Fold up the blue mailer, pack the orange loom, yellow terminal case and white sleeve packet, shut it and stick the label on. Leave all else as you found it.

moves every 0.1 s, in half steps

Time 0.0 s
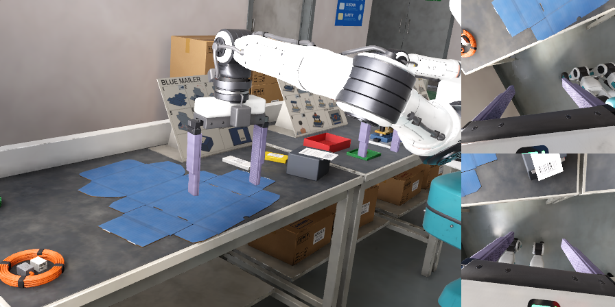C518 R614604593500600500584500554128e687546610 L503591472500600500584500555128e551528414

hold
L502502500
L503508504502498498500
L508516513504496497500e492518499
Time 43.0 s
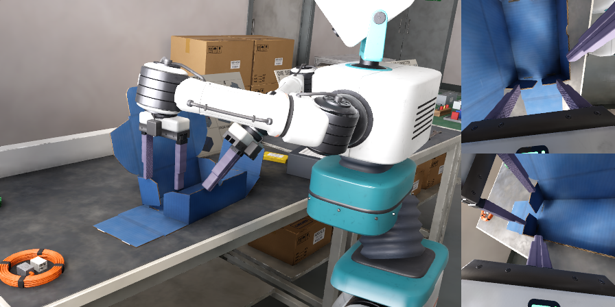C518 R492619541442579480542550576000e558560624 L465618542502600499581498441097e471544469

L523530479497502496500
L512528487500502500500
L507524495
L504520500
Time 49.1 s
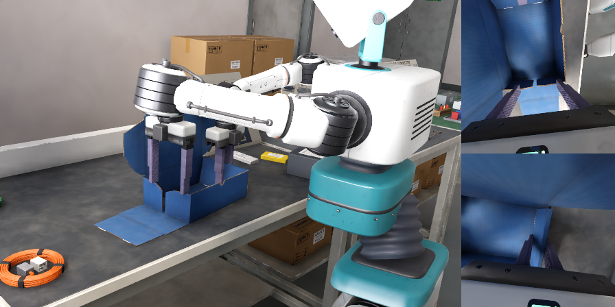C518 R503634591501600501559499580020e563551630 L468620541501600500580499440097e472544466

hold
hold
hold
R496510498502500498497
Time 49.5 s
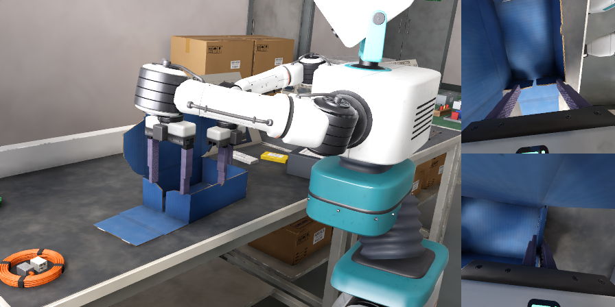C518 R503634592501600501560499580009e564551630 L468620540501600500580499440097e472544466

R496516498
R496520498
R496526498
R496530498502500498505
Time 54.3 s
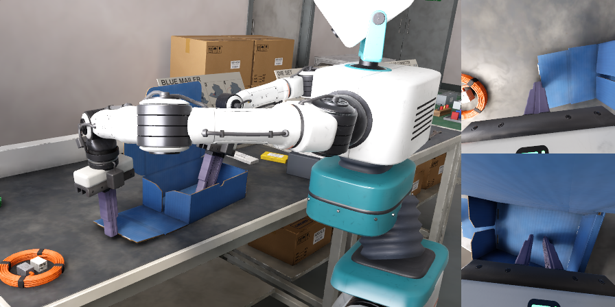C518 R489638573479594472555535576026e565562631 L440636506508599511558486580000e477552440

L508476515520500484500
L512476520518500486500
L515476524516502488500
L519478529516502488500
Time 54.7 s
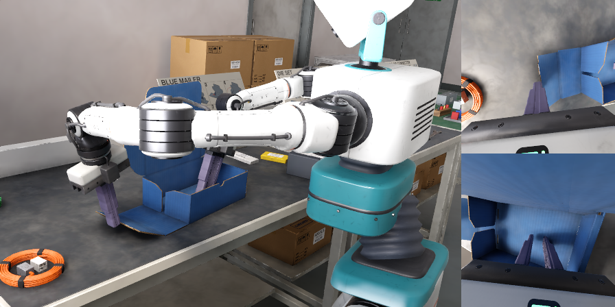C518 R489638573479594472555535576026e565562631 L442630508516596523556472578000e478553437

L531486544516502488500e500496502
L543494562518502486500
L546500566518500486500
L539498555516500488500
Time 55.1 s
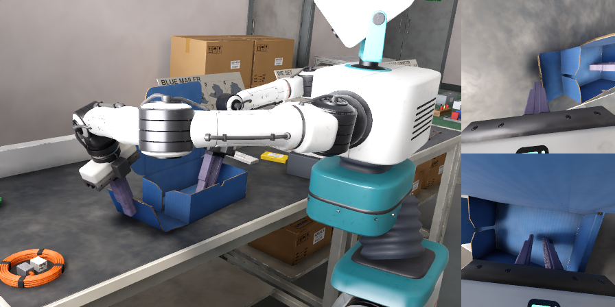C518 R489638573478593472555536576026e565562631 L450629519524591534553458573000e478554438

L522510531511500491500
L506526513
L498544500498500500500
L495548495494502503500
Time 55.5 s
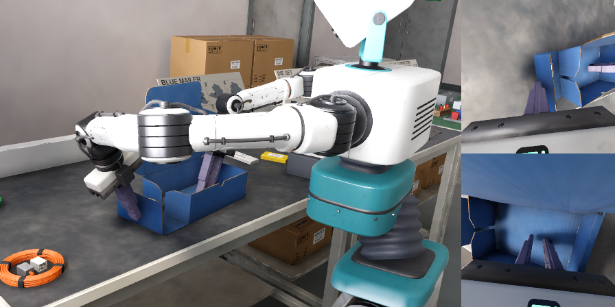C518 R489638573478593472555535576026e565562631 L451634521526590536553456572000e478556438

L497536496494502503500
L498518500
hold
hold
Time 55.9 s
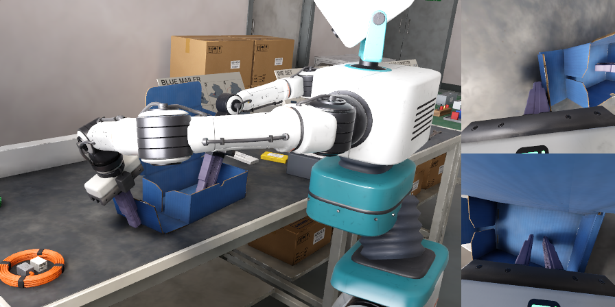C518 R489638573478593472555536576026e565562631 L451637521525591534554458573000e477557439

L501502508
L504502513500498500500
L504496513
L504488513
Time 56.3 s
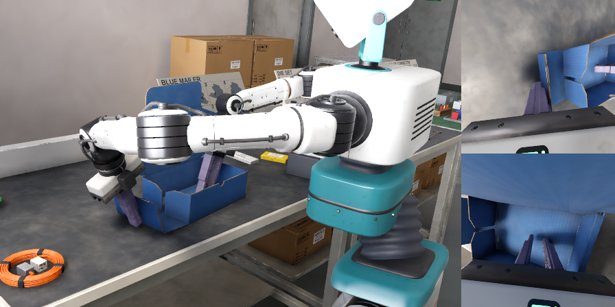C518 R489638573479594472555535576026e565562631 L452636521524591534553459574000e477557439

L504484513
L506482515
L511470522498502500500e497482510
L517458528496502501500e494476515
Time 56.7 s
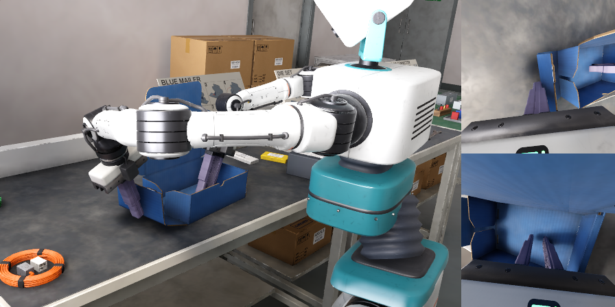C518 R489638573479594472555535576026e565562631 L453630523523592532554461574000e477554440

L524458537498500502500e497476512
L527464544
L530472548504500497500
L534482553507500495500
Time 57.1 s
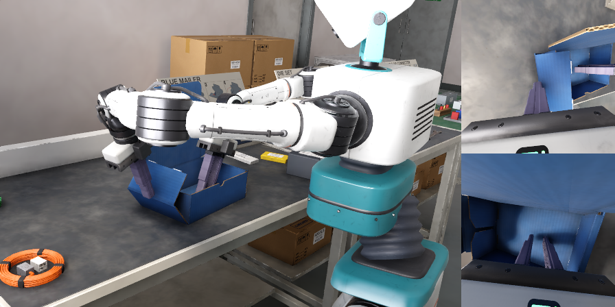C518 R489638573478594472555535576026e565562631 L458621531523592532554460574000e476550443

L534494553507500495500
L532504550505500495500
L520506535500500500500
L508506517493500505500
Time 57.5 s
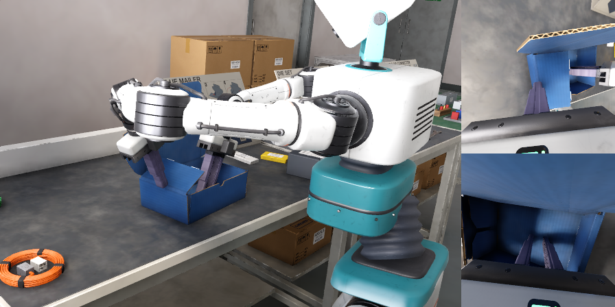C518 R489638573478593472555536576025e565562631 L465618539524591534553458573000e475549446

L501504510485500510500
L501504508478500515500
L501504510473500521500e494460552
L503506510469500522500e494460564
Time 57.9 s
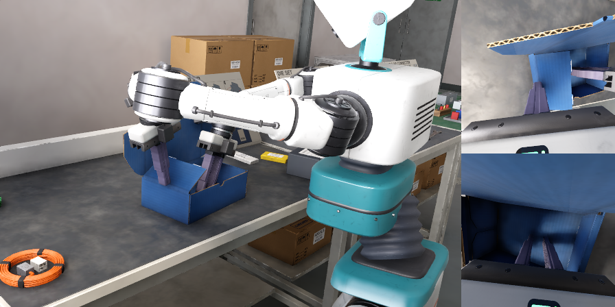C518 R489638573478593472555535576026e565562631 L466617541513598518558478579000e473544455

L504508513469500522500e495468572
L506510515473500521500e499472570
L506508515484500512500
hold
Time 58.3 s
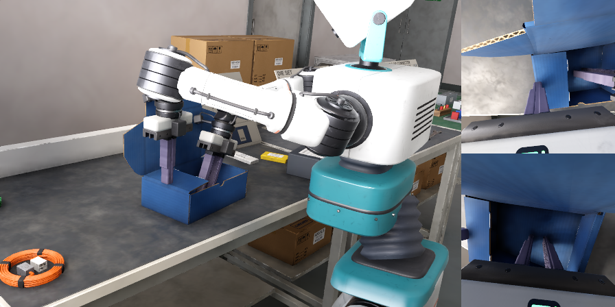C518 R489638573478593472555536576025e565562631 L467617542500600501559500581000e473537468

hold
hold
hold
L504510513500500500500
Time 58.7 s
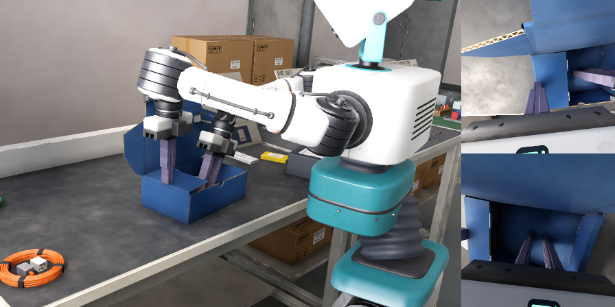C518 R489638573478594472555535576026e565562631 L467617542500600501559499581000e473537468

L511514522
L518530531502500496500
L522546535509500493500
L525552539516502486500
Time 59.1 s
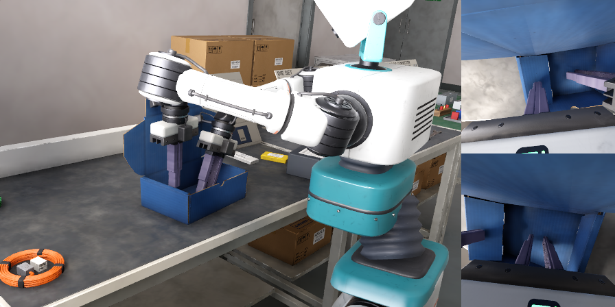C518 R489638573478593472555536576025e565562631 L472623549503600504559495580000e472540473

L511542522518500486500
L493524495513498490500
L479510477507500495500
L482506480
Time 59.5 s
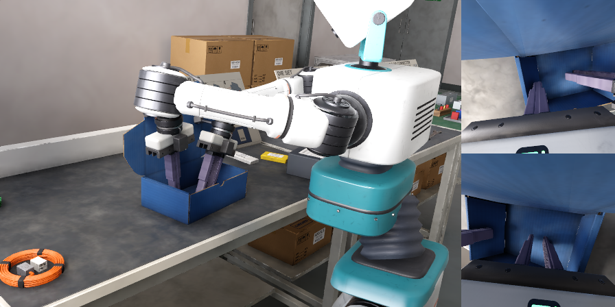C518 R489638573478593472555536575025e565562631 L471627548509599513559484580000e471545467

hold
L493502495
hold
L493502495
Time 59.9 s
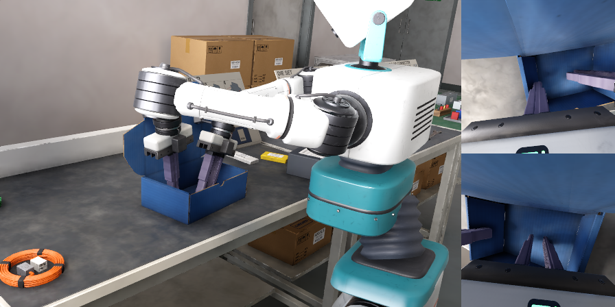C518 R489638573478593472555536576025e565562631 L471627548509599513559484579000e471545466

L487504490491498505500
L484506486484498512500e502478529
L484506484480500514500e502480531
L484506484482500514500e502486531
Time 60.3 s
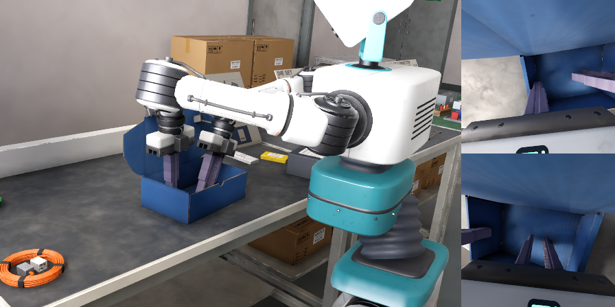C518 R488638572478593472555536575025e565562631 L469627546502600504559496580000e472543470

L484514484487498508500
L486520486
L487528488
L487534488
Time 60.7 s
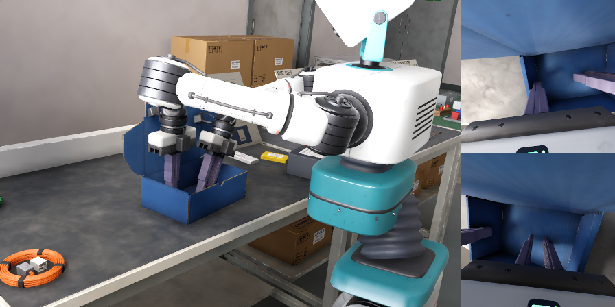C518 R488638572477593471555536575025e565562631 L469628546500600501559499581000e472542472

L486540486
L486540484
L486538484
hold
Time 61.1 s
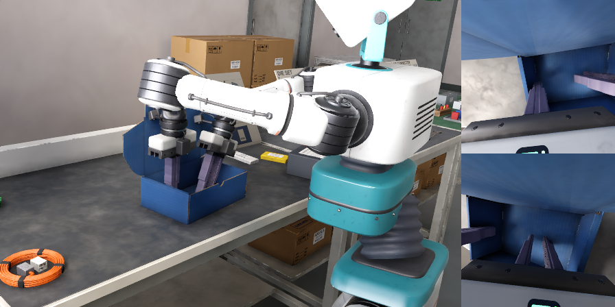C518 R488638572477593471555537575025e565562631 L469630546500600502559499581000e472543473

hold
L486526482
L488524484
L493512491496500500500
L498498500500500498500
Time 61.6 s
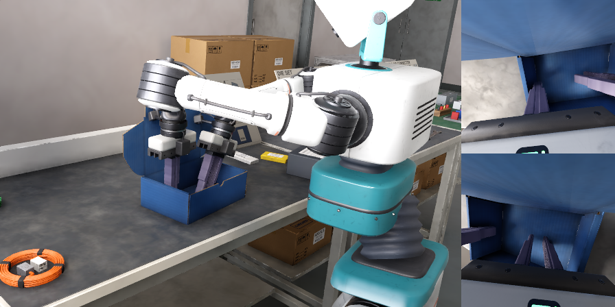C518 R488638572478593471555536575025e565562631 L469630547500600502559498581000e472543473

L500486500507498493500
L500478500511498489500
L496484500509500493500
hold
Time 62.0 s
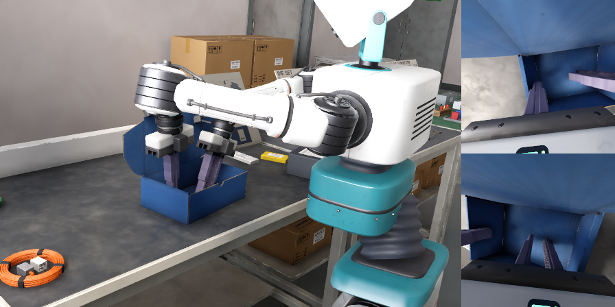C518 R488638572478593472555536575025e565562631 L470627547506599509559489580000e471544468

hold
hold
hold
L491504493496500501500
L488506486491500505500
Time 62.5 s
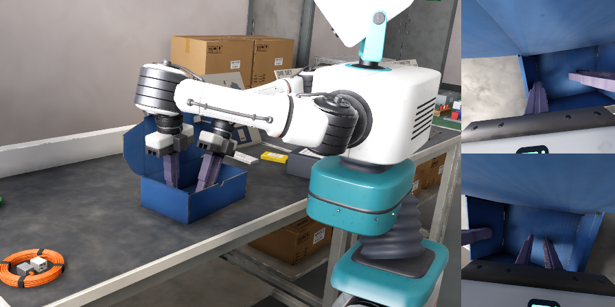C518 R488638572478593471555536575025e565562631 L470627547506599508559490580000e471544468

L484508482487500510500
L484508482484500512500
L486514484487498508500e502490518
L488522486e501496510
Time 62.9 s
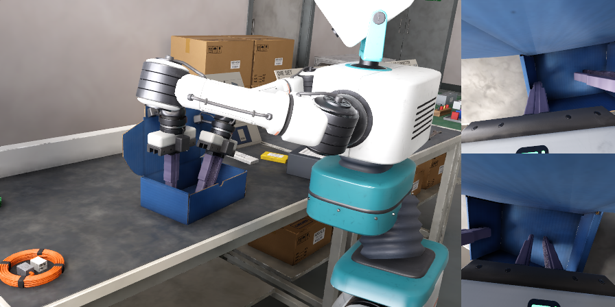C518 R488638572478593471555536575025e565562631 L469628545500600501559499581000e472542471

L487528488
L488536486
L488540486
L486542484
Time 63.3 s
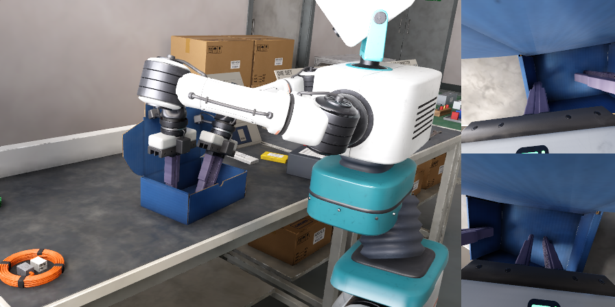C518 R488638572477593471555537575025e565562631 L469629546499600502559499581000e472542472

L486538482
hold
hold
hold
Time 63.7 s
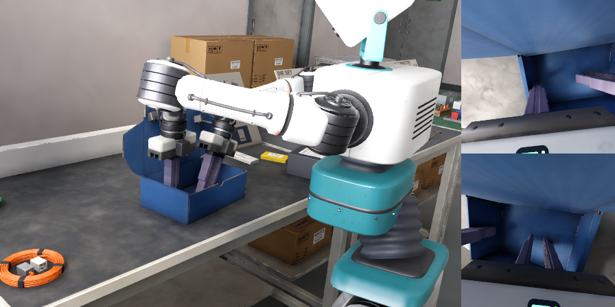C518 R488638572477593471555537575025e565562631 L469631546499600502559499581000e472543472

L495510491496500498500
L500496500500500496500
L502484502507498493500
L500476502511498489500
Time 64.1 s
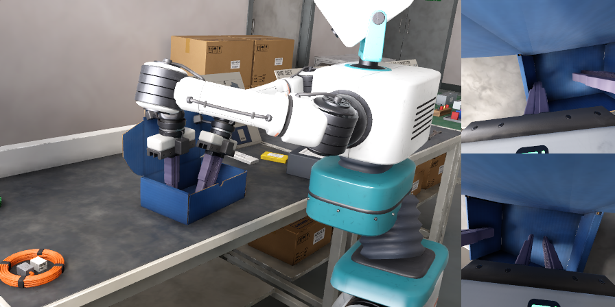C518 R488638572478593471555536575025e565562631 L470628546504600506559493581000e471543470

L496484501509500493500
hold
hold
hold
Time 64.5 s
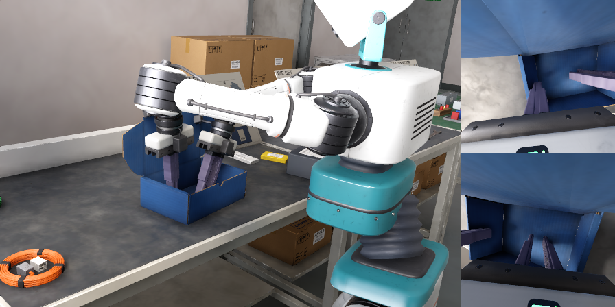C518 R488638572478593471555536575025e565562631 L470627546506599509559489580000e471544467

hold
L491504493496500503500
L487506488491500505500
L484506484487498508500
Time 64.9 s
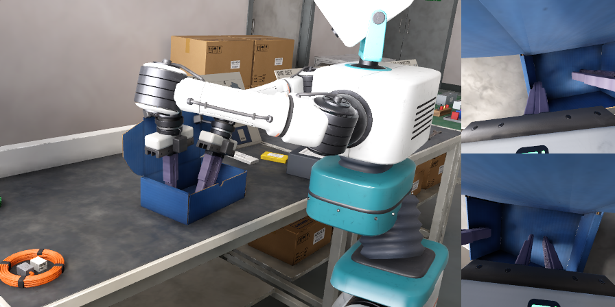C518 R488638572478593471555536575025e565562631 L469628545504600506559493581000e471543468

L482508484484498512500
L484512486
L486520486494500503500
L487524488
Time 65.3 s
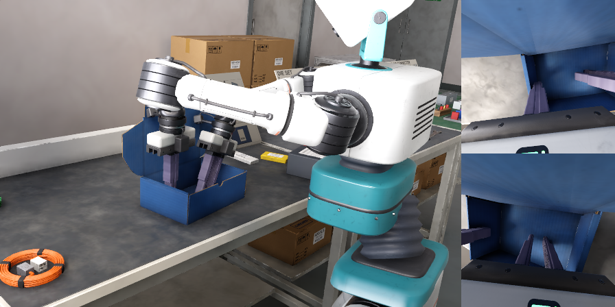C518 R488638572477593471555537575025e565562631 L469628544500600502559499581000e472542471

L487530488
L486536486
L486538486
L486540484e499506506
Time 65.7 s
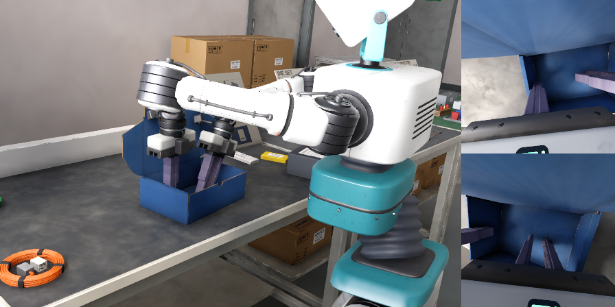C518 R488638572477593471554537575025e565562631 L469630545500600502559498581000e471544471

L486540482
L486536482
hold
hold
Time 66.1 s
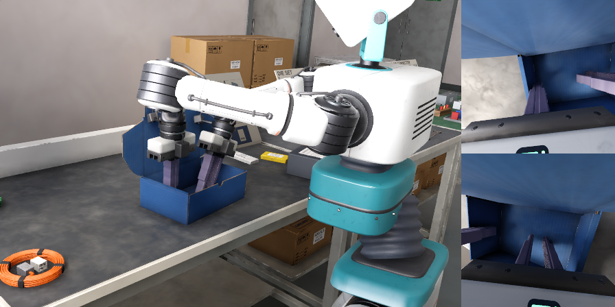C518 R488638572477593471554537575025e565562631 L469631545500600502559499581000e471543472

hold
L493504491496498500500
L500486500498498498500
L500474502500500498500
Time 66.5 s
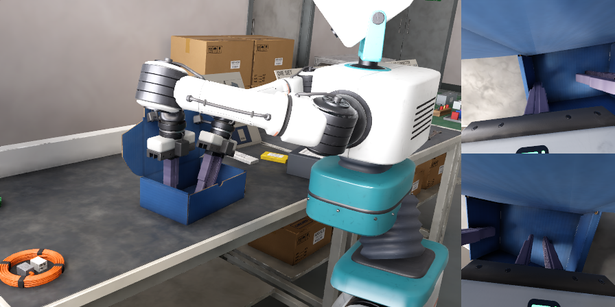C518 R488638572478593471555536575025e565562631 L469629545501600502559498581000e471543472

L498470500
L494486497498500502500
L491500493496500503500
L489504491494500503500
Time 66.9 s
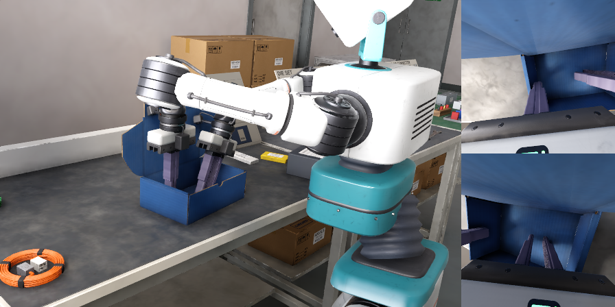C518 R488638572478593471555536575025e565562631 L469626544499600500559500581000e472541471

L487504488494500503500
hold
L489504491
hold
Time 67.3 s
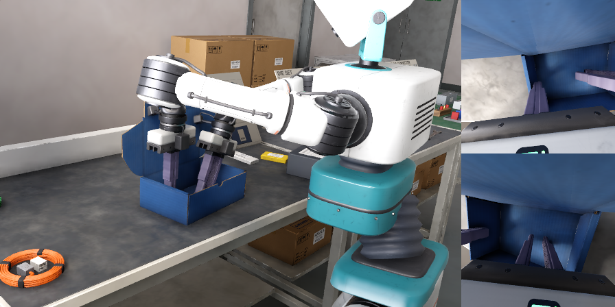C518 R488638572478593471555537575025e565562631 L468626544499600500559501581000e472541472

hold
L498514502
L505526511494498503500
L506544513491498505500
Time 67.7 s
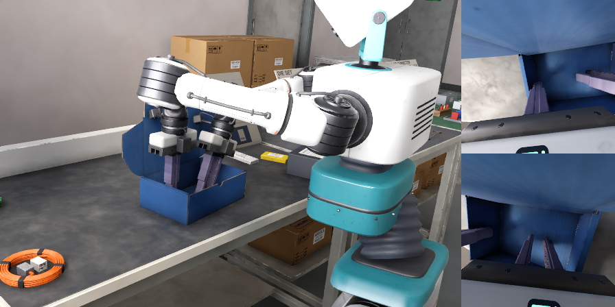C518 R488638572478593471555536575025e565562631 L469630545498600497558504581000e472542474

L504546513491500507500e503508543
L498532502493500505500
L489512493493500505500
L488504486493500505500
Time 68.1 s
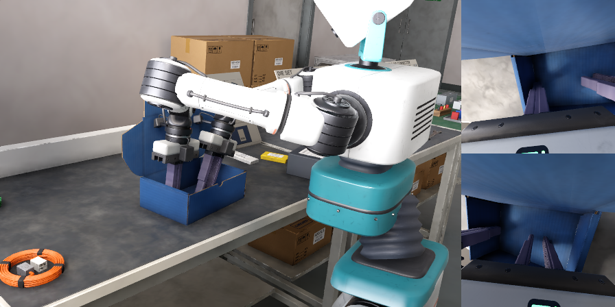C518 R488638572478593471555536575025e565562631 L469635545494599492558511581000e472543480

L488504486493500505500
L484504482493500505500
L482506482493500505500
L484512482
